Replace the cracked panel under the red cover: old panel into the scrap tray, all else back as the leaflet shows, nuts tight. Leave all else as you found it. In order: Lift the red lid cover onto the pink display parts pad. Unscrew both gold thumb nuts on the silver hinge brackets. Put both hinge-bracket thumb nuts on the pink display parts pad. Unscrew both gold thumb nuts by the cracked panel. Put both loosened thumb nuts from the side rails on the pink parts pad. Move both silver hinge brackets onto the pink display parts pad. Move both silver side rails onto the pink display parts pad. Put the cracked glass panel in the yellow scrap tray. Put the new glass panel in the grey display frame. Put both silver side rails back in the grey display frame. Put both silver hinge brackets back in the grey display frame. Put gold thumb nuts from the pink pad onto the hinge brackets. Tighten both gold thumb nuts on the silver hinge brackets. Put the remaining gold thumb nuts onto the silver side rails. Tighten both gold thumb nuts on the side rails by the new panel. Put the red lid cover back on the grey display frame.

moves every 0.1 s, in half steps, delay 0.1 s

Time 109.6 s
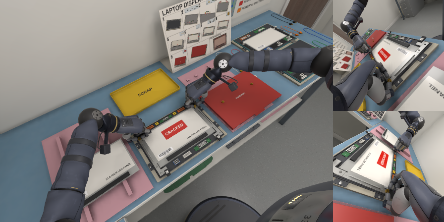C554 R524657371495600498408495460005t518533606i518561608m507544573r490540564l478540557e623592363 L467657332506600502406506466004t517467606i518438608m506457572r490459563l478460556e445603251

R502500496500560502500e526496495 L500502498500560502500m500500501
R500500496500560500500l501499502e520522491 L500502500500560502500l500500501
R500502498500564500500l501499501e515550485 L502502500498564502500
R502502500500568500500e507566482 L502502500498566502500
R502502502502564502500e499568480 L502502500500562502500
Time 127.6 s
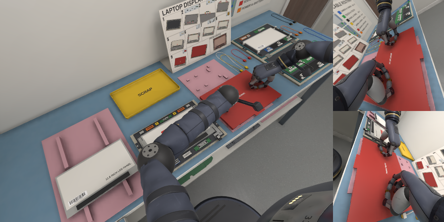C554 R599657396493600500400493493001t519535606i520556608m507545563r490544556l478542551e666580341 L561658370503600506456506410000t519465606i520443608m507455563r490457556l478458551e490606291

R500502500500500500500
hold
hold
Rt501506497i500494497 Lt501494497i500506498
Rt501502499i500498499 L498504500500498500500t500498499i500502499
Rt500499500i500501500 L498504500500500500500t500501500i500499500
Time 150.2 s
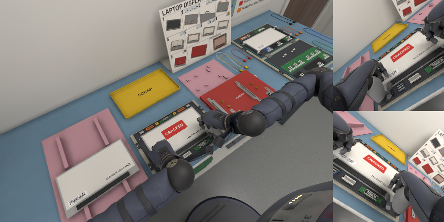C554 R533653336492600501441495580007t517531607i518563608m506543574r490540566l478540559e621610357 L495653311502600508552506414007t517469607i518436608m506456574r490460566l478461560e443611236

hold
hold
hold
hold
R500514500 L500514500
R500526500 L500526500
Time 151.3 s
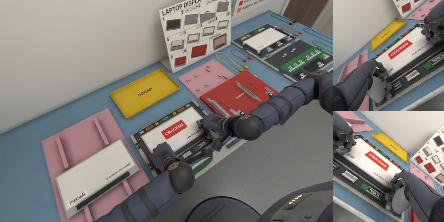C554 R533658336492600501440494580007t517531606i518563608m506543574r490540566l478540559e622612356 L495658311502600508552506415007t517468606i518436608m506456574r490460566l478461560e444614235

hold
hold
Rt500503501i500496500 Lt501497501i500504500
Rt500504501i500495500
Li501504500
Lt500497501i500502500
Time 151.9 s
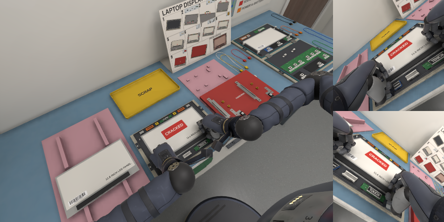C554 R533658336492600501440494580003t517534606i518560608m506543574r490540566l478540559e622612356 L495659311502600508552506415003t517466606i518439608m506456574r490460566l478461560e444614235

Rt501505497i501493496m500500499r500500499 Li500499500
Rt502512493i503486492m500500497r500500497l501500498 Lt500502501i500501500
Rt503519488i504481487 Lt501495497i501508496m500500499r500499499l501500499
Rm500500497r500500497l501500497 Lt502488493i503516491m500500497r500500497l501500497
Rt502520488i503480487m500500497r500500497 Lt503481489i504519488
R498502500m500500497l500500498 L500502498m500500497r500500497
R500498500m500500497r500500497l500500498 L502498500t502480489i503519488m500500497r500500497l500500498
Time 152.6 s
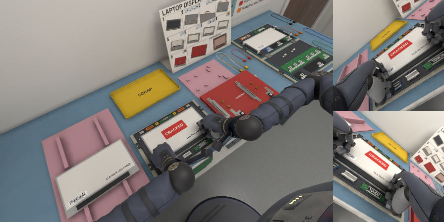C554 R533658336492600501441494580002t518534605i519559608m506544570r490540562l479540557e622612356 L495659311502600508552506415002t518466605i519441607m506456572r490460564l479460558e444614235

R500496500m500500497l500500498 L500496500m500500497l501500498
R500494500m500500497r500500497l500501498 L500494500500502500500i504520487m500500497r500500497l501499498
R500492500 L500492498t503480487m500500497r500499497l500499498
R500490500m500501497r499501498l500501498 L500490498500500500500
R500488500 L500488500m500500497r500499497l500500498
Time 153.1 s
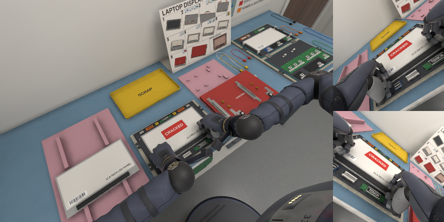C554 R533657336493600501440495580002t518534606i519559609m506544565r491540558l479540553e622612356 L495658311502600507551505414002t517465606i518441609m507456567r490460560l479460554e444613235

R500486500 L498486500
R500478500r500502499l500501499 L498478500m500499497r500499498l500499498
R500470500 L500470498e492482508
R500468500 L500468498
R502472500 L500472500i505520485r499499499
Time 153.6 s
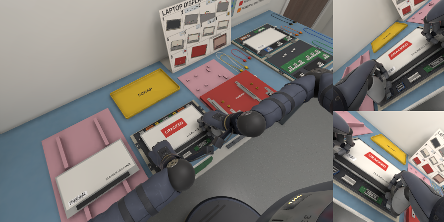C554 R533653336493600501441495580002t518535606i519559609m506545563r490541557l478541552e621610357 L495653311502600507551505414002t517465606i518441609m507456564r490459557l478459552e443611236

R502484500 L500484500
R500494500
hold
hold
R493490512 L491490512
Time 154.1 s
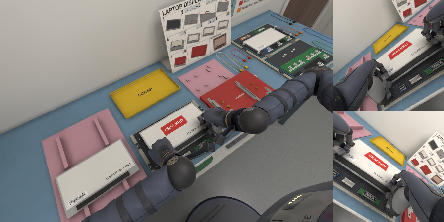C554 R533649336493600501441495580002t518535606i519559609m506545563r490542556l478542551e620609358 L495649311502600507551505414002t517465606i518441609m507455563r490458556l478458551e442609237

R481484529e492478510 L481482529
R468484548 L468484548
R459488564 L459488562
R450494580498498498500 L450494578498498498500e499482526
R442500591 L442500591e504482534
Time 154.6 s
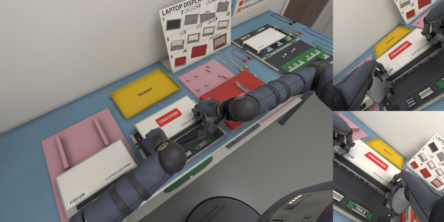C554 R526646346493600501440495580002t518535606i519559609m506545563r490542556l478542551e618605360 L489646321502600507551505414002t517465606i518441609m507455563r490458556l478458551e442606240

R438502599 L438502597e508486538
R437504601500500500500 L436502599500498500500e514488547
R437502601498498500500 L436502599e518490551
R436502599 L436502599500498500500e523488555
R438502599 L438504597e527488559
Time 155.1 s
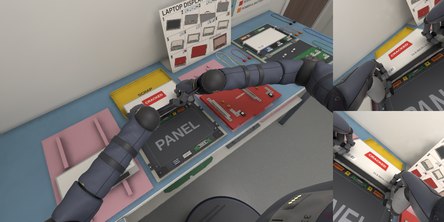C554 R510646372495600498439498579002t518535606i519559609m506545563r490542556l478542551e608602362 L473646347504600505553502415002t517465606i518441609m507455563r490458556l478458551e445602252

R440504595500500500500 L440504593500500500500
R448510582 L448508578
R459518566502498500500 L459516564500498500500
R476528539 L476528537
R491534516 L491534516
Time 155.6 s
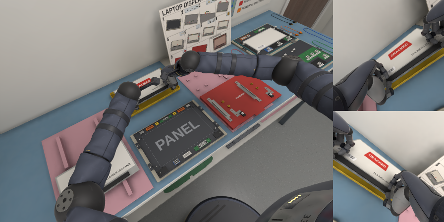C554 R495649395496600497438500579002t518535606i519559609m506545563r490542556l478542551e592600361 L458649370505600503553500415002t518465606i518441609m507455563r490458556l478458551e454600267

R498534502 L498534504
R500526500 L500526500
R500520498 L500518498
R500516498 L500514498
R500512500 L500512500
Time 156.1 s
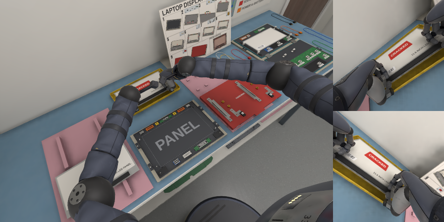C554 R494657398496600497438499579002t518535606i519559609m506545563r490542556l478542551e590604359 L457657372505600503553500415002t517465606i518441609m507455563r490458556l478458551e456603269

R500510500 L500512500
R502506500
hold
hold
R500500500t502516491i503484489 Lt502485491i504516490r500499500
Rt501506497i501494497 Lt500495497i501506497r500499500
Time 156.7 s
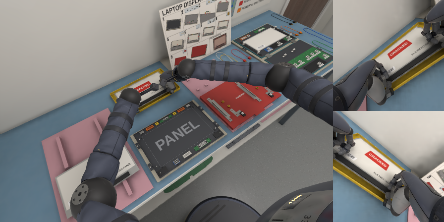C554 R494659398495600498438499579002t518535607i519559609m506545563r490542556l478542551e590605359 L457659372504600503553500415002t518465606i518441608m507455563r490458556l478458551e457605269

Rt500499500i500501500 Lt500501500i500499500r500501500
R502498500500502500500t500498500i500502500 Lt500502500i500498500r500501500
R502492498t500496500i500504500e500490504 L500492500t500504500i499496500
R500484498i499505500m500499502r500499502l500499501 L500484500t500503500i499496500m500501503r500501502l500501501
R500470500500498500500t500498500i499503500m500499506r500500504l501498503 L502470500m500500506r500502503l500502504
R498458494i499501499m500498507r500499503l501497504 L502458494m500500506r500501506l500501503e486478495
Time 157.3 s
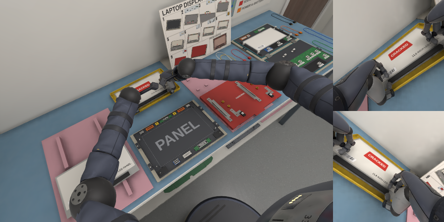C554 R494658398495600498439499579007t518531607i519562609m506544563r490542557l478542551e590603360 L457658372504600503553501415007t517469606i518438608m507456563r490459556l478459552e457604269

R495448468m500499507r500499506l501499505 L497448470m500500506l501501506e467474472
R493448436m500500505l500499504 L491448438m500501505r500500503
R488460402502502500500m500501504r500499505l500500503 L485462401502502500500i500500499m500501504r500500502l501501504
R482478377r500500502 L480478377502502502500m500500502r500500502
R482488365500500502500r500500502l500500502e480508493 L480490365m500500502r500500502
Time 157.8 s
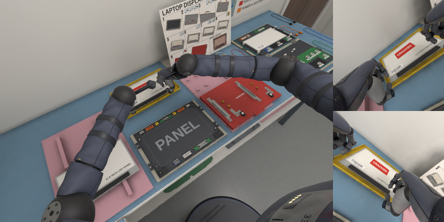C554 R492646385495600498439498579007t518531606i518563608m506543573r490540564l479539558e591600361 L455646360504600505553502415007t517469606i518436608m507457573r490460563l479461558e447599257

R482490365502500502500e469508489 L482490365500502500500r500500502
R484488367e455510484 L482490367502502500500r500500502
R484488365500502500500e443514477 L482488367
R482488365500502500500e435512471 L482490365500502500500
R478490365502500500500e426508465 L480490365
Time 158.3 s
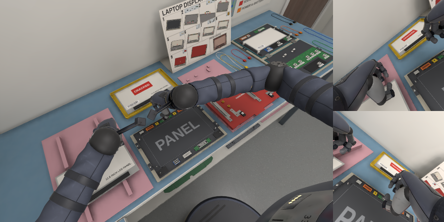C554 R487642349493600500440496580008t518531606i518563608m506543574r490540566l478539560e581603357 L450642323502600507552505415007t517469606i518436608m507457574r490460566l479461559e436597222

R466498371e414510452 L466498369
R450506378e407512438 L450508376500500498500
R433516389500498500500e403500430 L435516385500498498500
R419522400e407482430 L423524393
R422524411500498500500e418486426 L426526407500496500500
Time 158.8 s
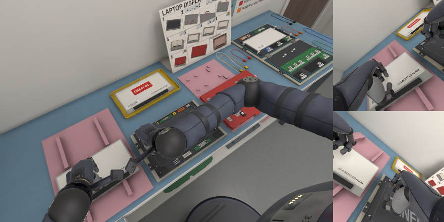C554 R475643314493600501440495579008t518531606i518563608m506543574r490540566l478539560e558605343 L438643289502600507552505415007t517469606i518436608m507457574r490460566l479461559e440584185

R434524425500498500500e437498427 L436526421
R458530450 L460530448
R481534477 L479532475
R494524494498498502500 L494522492
L500508500
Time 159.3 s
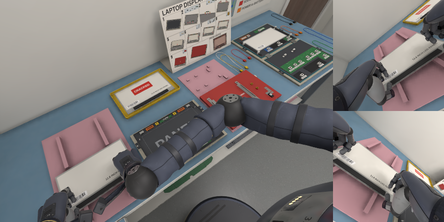C554 R460651297493600502439495579008t518531606i518563608m506543574r490540566l478539560e543605327 L424651271502600508553505416007t517469606i518436608m507457574r490460566l479461559e447576172

hold
hold
hold
R500500502
hold
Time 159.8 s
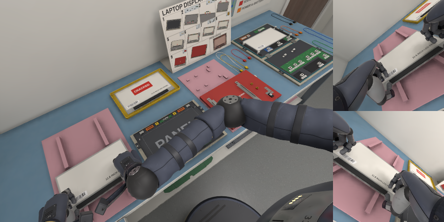C554 R460652297493600501438495578008t518531606i518563608m506543574r490540566l478539560e543606327 L424652271502600508553505416007t517469606i518436608m507457574r490460566l479461559e447576172

hold
hold
R498514502 L498514502
R496526504 L496526504
R498526502 L498524502
R500516500 L500516502
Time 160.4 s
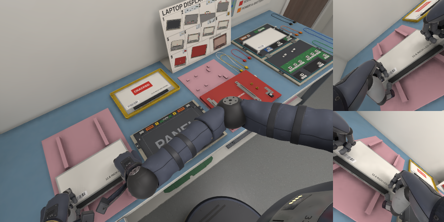C554 R460655298493600501438495578008t518531606i518563608m506543574r490540566l478539560e544607327 L423655271502600507553505416007t517469606i518436608m507457574r490460566l479461559e446577174

R500510500 L500512500
R500508500 L500508500
R500506500 L500506500
hold
hold
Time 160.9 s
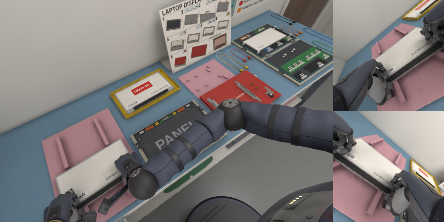C554 R460657298492600501438495578007t518531606i518563608m506543574r490540566l478539560e544608326 L423657272502600508553506416007t517469606i518436608m507457574r490460566l479461559e445578174

Rt500503501i501496500 Lt500497501i500504500
Rt500504501i501495500 Lt500496501
R500504502 Li500504500
Ri500495500 Li500504500
Rt501505497i501493496m500500499r500500499l501500499 Lt501500500i501503499
Rt502512493i503486492m500500497r500500497l501500497 Lt501491495i502510494m500500497r500499498l500500498
Rt502519488i504482487 Lt502484491i503516490r500500497l501500497
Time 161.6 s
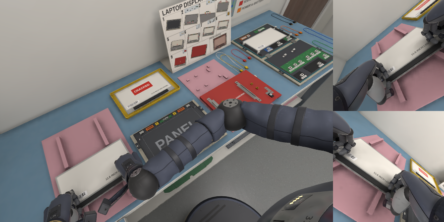C554 R460657298492600501438495578002t518534606i518559608m506543573r490540565l479539559e544608326 L423657272502600508553506416002t517466605i518440608m507457574r490460566l479461559e445578174

Rt502519489m500500497r500500497 Lt503481489i504518488m500500497
Rt501521488i501480487m500500497r500500497l501500497 Lt503480489i504519488m500500497r500500497l501499497
R500502500m500500497 L500502500t502480489m500500497r500500497
R502500500m500500497r500500497 L500498500m500500497l500500498
R502496502i504480486m500500497r500500497l500500498 L498496498m500500497r500500497l500500498
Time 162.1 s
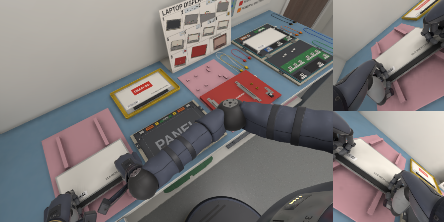C554 R460657298492600501438495578002t517534606i519559608m506544568r490540561l480539555e544608326 L423657272502600508553505416002t517466606i518441608m507457569r490460561l479460555e445578174

R502494502 L498494498
R502492502m500500497r500501497l500501498 L498492498m500500497r500499497l500499498
R502490502 L498490498
R500488502 L498486500t503480487m500500497r500499498l500499498
R500486502m500501498r499501499l500501499 L498484500
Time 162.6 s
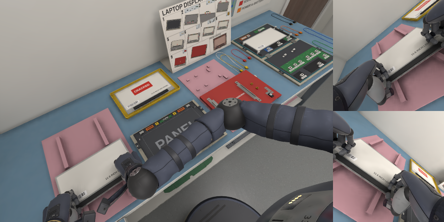C554 R460655298493600501438495578002t517534606i519559609m506544564r491541557l479540552e544608327 L423656272502600507553505416001t517465606i518441608m507457565r490459558l478460552e446578174

R502476502 L500476498
R502468502e494480506 L500468498m500499499r500499499l500499499
R502468500r500502499l500501499 L500466498
R502472500 L498470500
R500482500 L498482500i505520486m500499500r499499499
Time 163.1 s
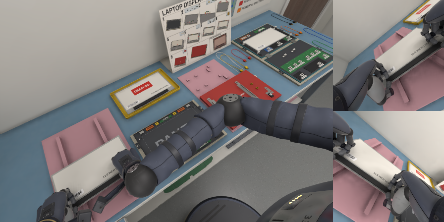C554 R460649298493600501438495578002t517534606i519559609m506545563r490542556l478541551e543604328 L423649272502600507553505416002t517465606i518441608m507456563r490458556l478458551e447576172

hold
hold
hold
R525498517 L521496515
R550496534500502500500 L546494534
R572496551e553504564 L568492551
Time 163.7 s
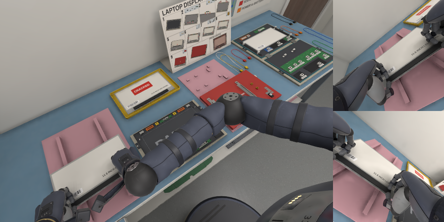C554 R460647298493600501438495578002t517534606i519559609m506545563r490543556l478542551e544604329 L424648272502600507554505416002t517465606i518441608m507455563r490457556l478458550e446576173

R587496562500502500500e569502573 L583492562498500502500
R593494566500502500500e582502574 L589494566498502502500
R595494568e589502570 L591494566
R597496566500502500500e597500564 L593494566500502500500e470548585
R599498564e603496557 L595494564e476546595
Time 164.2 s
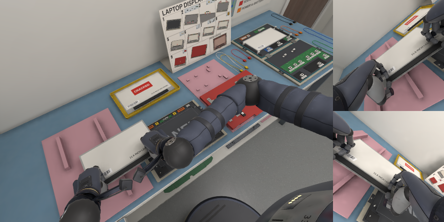C554 R484646314492600501439495579002t517534606i519559609m506545563r490543556l478542551e564605348 L447646289501600507552505415002t518465606i518441608m507455563r490457556l478458550e440587187

R601502559e608496549 L599500558e485552603
R605506553e612496541 L602506551e493556606
R608510545e618496533 L604510545e503558610
R608514541e621492522 L604512541e515558611
R602516537e621490514 L600514535e525554607
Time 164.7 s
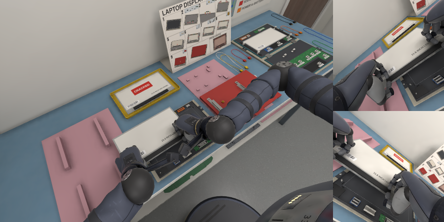C554 R509646328492600501440494580002t517534606i519559609m506545563r490543556l478542550e594604360 L472646303501600507552505415002t518465606i518441608m507455563r490457556l478458550e437601215

R590516534e612488505 L589516530e530546595
R565518525e584492498 L563520521
R539520514e554498496 L537522512
R516514505 L516516503
hold
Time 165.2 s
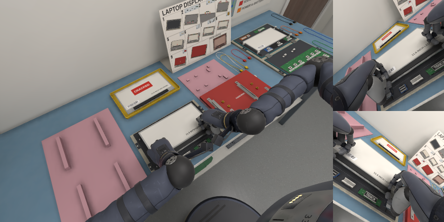C554 R532652337492600501440495580002t518534606i519559609m506545563r490543556l478542551e619602361 L495651312501600507552505415002t518465606i518441608m507455563r490457556l478458550e443612237

hold
hold
R500500502
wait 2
R498504500 L498506498
R498508498 L496510496
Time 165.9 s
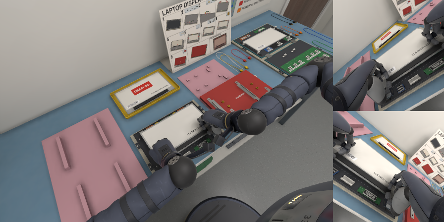C554 R533652337492600501440495580002t517534606i519559609m506545563r490543556l478542551e620602361 L496652312501600507552505415002t518465606i518441608m507455563r490457556l478458550e444613237

R498508498 L496512496
R498508498 L498512496
R498510498502502500500 L498512496502500500500
R498510498 L498512496
R500508498 L498510496
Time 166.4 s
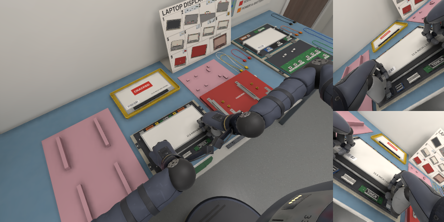C554 R533655336493600501441495580002t517534606i519559609m506545563r490543556l478542551e619604360 L495655311502600507552505415002t518465606i518441608m507455563r490457556l478458550e444614236

R500508500500500500500 L498510498
R500508500 L498508498
R500508500 L498508498
R500506500 L498506498
L498504498
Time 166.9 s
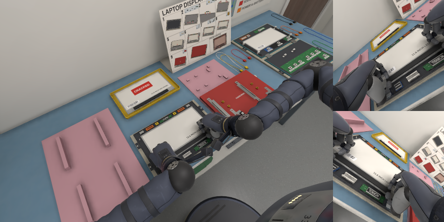C554 R533657336493600501441495580002t517534606i519559609m506545563r490543556l478542551e619605360 L495657311502600507552505415002t518465606i518441608m507455563r490457556l478458550e444615234

R500504500 L498504498
R500506502 L498506498
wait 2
Rt503516491i503484490 Lt501484491i503515490
R500500500500498500500t501506497i501494497 Lt500494497i501506497
R500500500500500500500t500499500i500501500 Lt500501500i500499500
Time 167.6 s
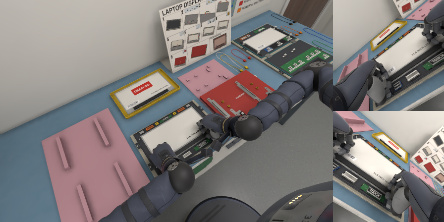C554 R532658336493600501441495580002t517534607i519559609m506545563r490543556l478542551e619606360 L495658311502600508552506415002t518465606i518441608m507455563r490457556l478458550e445615234

Rt500498500i500502500 L500500500500502500500t499503500i499498500
R500498500t500496501i500504500 L500498500t500504501i499496500
R500494500t500496501 L500494500
R500486500t500498500i500503500m500500502r500499501l500499501 L500488500t500501500i499497500m500501502r500501502l500501501
R500482500t500500499m500499506r500499502l501497503 L502482500i500499500m500501506r500501504l500501503
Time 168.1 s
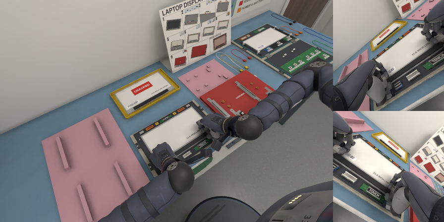C554 R533658336493600501441495580007t518531607i519562608m506545563r490543556l478542551e619606360 L495658311502600508551506414007t518469607i518438608m507455563r490457556l478458550e444615234

R500478500i499501499r500498506l500499504 L502476500r500502507l501502506
R500474500m500500506r500499504l500499503e494482506 L500474500m500500506l501501504
R500482500m500500506r500497504l500500506 L500484500m500500506r500500503
Rr500499505 Lr500500502l500500502
Rm500500502 Lr500500502
